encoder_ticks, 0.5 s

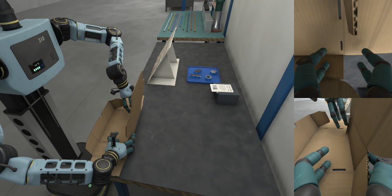R joints 34 39 -54 67 128 -64 -14, 480 -106 831, 0 93 -36, 100 2 4, 64, tips 19 -38 131, 19 42 131, -19 36 130, -19 -37 131. L joints 69 38 -96 109 48 -74 -11, 471 109 845, 34 1 -94, 0 100 1, 77, tips 19 49 133, 19 -44 134, -19 -41 134, -19 43 134. Torso joints 722. Base. Camera 719 -545 1435, -20 76 -62, 98 21 -6
2430,2490,1437,2815,3508,1318,1884,64,19,-38,131,19,42,131,-19,36,130,-19,-37,131,2838,2484,957,3289,2596,1210,1921,77,19,49,133,19,-44,134,-19,-41,134,-19,43,134,722,0,0,2048

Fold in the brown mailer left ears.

2426,2487,1437,2812,3505,1323,1872,47,19,-38,131,19,34,131,-19,35,131,-19,-32,131,2897,2502,1023,3317,2803,1110,1857,56,19,38,131,19,-33,131,-19,-32,131,-19,32,131,722,0,0,2048
